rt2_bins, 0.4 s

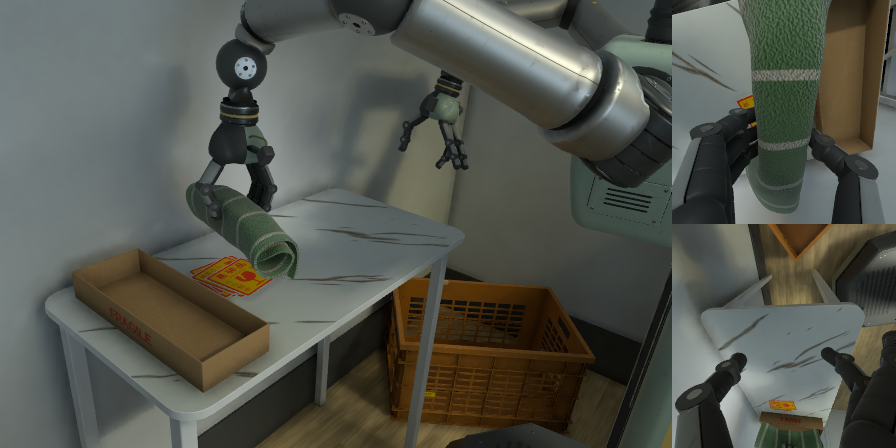R 478 -224 155, 19 21 -96, -97 19 -15, 86, tips 0 -53 145, 23 102 129, 0 51 147, -23 103 129. L 612 311 158, 2 7 -100, 45 89 7, 44, tips 0 32 144, 23 -30 147, 0 -30 147, -23 -29 147. Base. Camera 85 960 516, 42 -81 -41, -87 -48 6

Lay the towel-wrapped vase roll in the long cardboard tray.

0 128 128 128 128 128 128 80 128 128 128 128 128 128 128 128 128 128 128 128 144 198 121 163 111 159 197 128 128 128 128 128 128 128 128 128 128 128 128 128 128 128
